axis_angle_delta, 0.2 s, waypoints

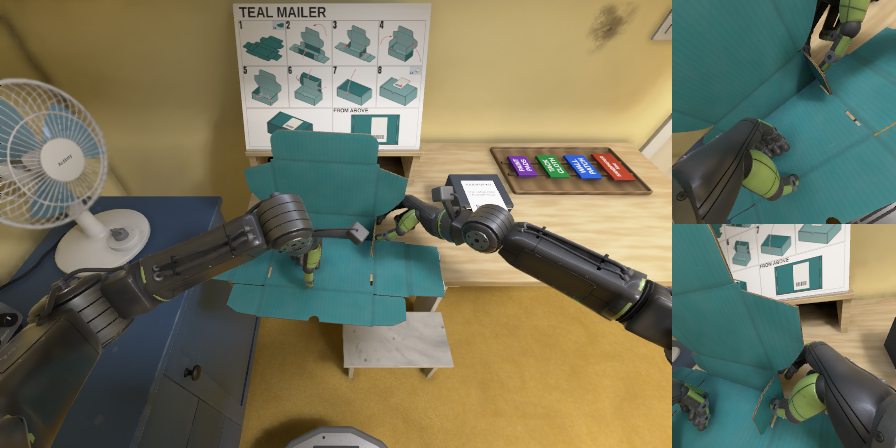R 531 -95 909, 0 76 -65, 100 -1 -2, 36, tips 14 21 125, 24 72 125, 6 72 126, -10 40 66, -22 39 60. L 433 48 883, -23 1 -97, -97 8 23, 36, tips 15 -20 124, 21 -71 125, 4 -73 125, -13 -74 122, -28 -76 109. Base. Head 0 49. Camera 100 -1 1410, 66 0 -75, 0 -100 0

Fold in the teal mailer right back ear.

right position: 0.4 1.1 -0.2; rotation: 0.84 -0.54 -0.11 1.3; gripper: 3.5; thumb: 0.3 0.1 -0.1; index: 0.0 0.0 0.0; middle: 0.0 0.0 0.0; ring: 0.0 0.0 0.0; little: 0.0 -0.1 -0.1
left position: -0.3 0.1 -0.6; rotation: 0.37 0.92 0.14 0.8; gripper: 4.0; thumb: 0.0 0.0 -0.1; index: 0.0 -0.7 0.1; middle: 0.1 -0.2 0.0; ring: 0.0 0.0 0.0; little: 0.0 0.0 0.0
base: 0.0 0.0 0.0
head: 0.5 -0.2
